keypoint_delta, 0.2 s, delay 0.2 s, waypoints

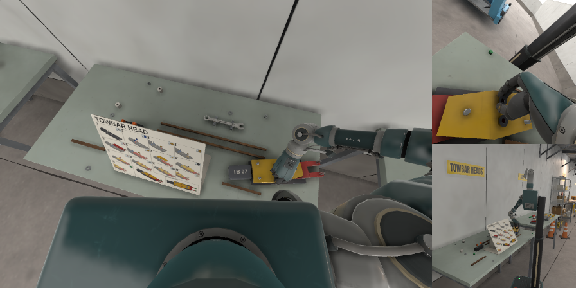R 268 668 115, -3 100 -3, -42 -4 -91, 13, tips 15 30 124, 24 57 126, 7 61 125, -10 43 56, -22 42 51. Base. Head 1 69. Camera 732, 0 93 36, 100 0 0

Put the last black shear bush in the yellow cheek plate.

R500499500503501506497501494t500496500i499504500m499504500r500500500l501499501 B500500500 E499500
